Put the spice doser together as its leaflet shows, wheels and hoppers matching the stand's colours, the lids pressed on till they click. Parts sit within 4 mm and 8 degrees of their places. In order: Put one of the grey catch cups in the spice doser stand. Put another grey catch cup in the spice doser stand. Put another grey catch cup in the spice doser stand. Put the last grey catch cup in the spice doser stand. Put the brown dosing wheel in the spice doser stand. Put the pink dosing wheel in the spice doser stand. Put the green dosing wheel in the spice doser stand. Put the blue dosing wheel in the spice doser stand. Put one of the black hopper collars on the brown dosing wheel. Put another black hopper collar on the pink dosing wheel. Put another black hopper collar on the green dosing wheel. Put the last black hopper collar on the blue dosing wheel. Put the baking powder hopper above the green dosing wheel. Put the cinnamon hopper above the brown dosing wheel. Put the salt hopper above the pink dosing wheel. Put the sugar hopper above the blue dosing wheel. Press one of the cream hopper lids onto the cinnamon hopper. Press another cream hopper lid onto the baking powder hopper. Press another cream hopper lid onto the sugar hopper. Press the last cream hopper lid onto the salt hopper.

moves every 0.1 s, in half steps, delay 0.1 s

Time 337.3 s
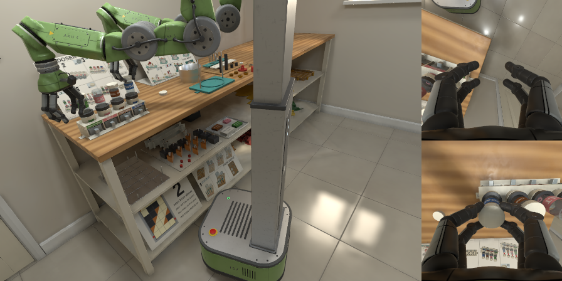C532 R401577521502600496433498426024t520480645i518521645m482520645r482480645e476530524 L376579436500600500462500407045t519530646i518470647m482470646r482531646e453527434

Rt496527486i505460476m506462478r506539478
Ri506460477m506462478r506539478
Ri506460477m506461478r506539479
Ri506460477m506461478r506539479
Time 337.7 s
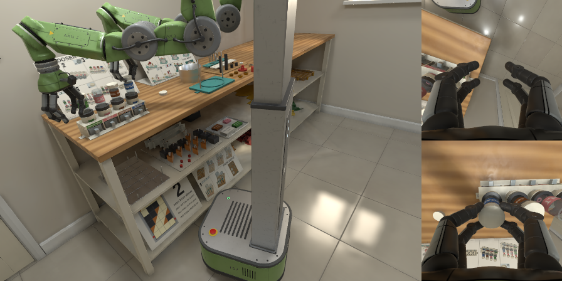C532 R401577520502600496433498426024t519480645i518521645m482520645r482480645e475529524 L376579436500600500462500407045t519530646i518470647m482470646r482531646e453527434

Ri506460477m506461478r506539479
Ri506460477m506461478r506539479
Ri506460477m506461478r506539479
R504500502i506460477m506461478r506539479
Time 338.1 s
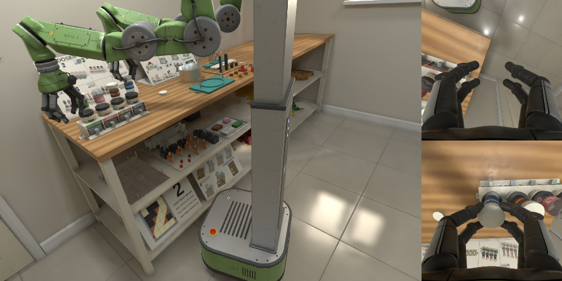C532 R401577520502600496433498426025t519480645i518521645m482520645r482480645e475529524 L376579436500600500462500407045t519530646i518470647m482470646r482531646e453527434

R504510502i506460477m506461478r506539479
R503518501i506460477m506461478r506539479e499506503
R503514501i506460477m506461478r506539478e498504501
Ri506460477m506461478r506539479e498500501
